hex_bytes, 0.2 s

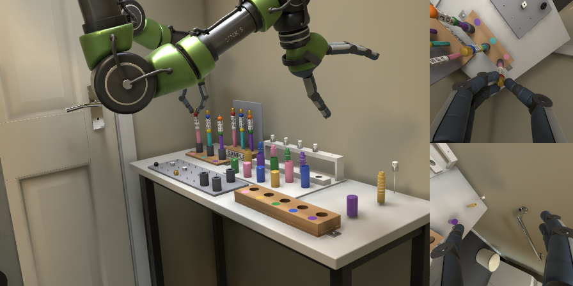R 266 116 927, 78 58 26, 61 -79 -5, 126, tips 0 -75 146, 12 74 147, -12 74 147. L -87 248 1550, 0 100 0, -98 0 20, 6, tips 0 13 146, 12 -12 147, -12 -8 146. Base. Camera 416, -2 24 97, 100 7 0

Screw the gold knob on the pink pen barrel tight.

8008008008008008000008008008008008008008008008007E57F68018027FDCADF708007EA7FB8008137FE800813800800800800
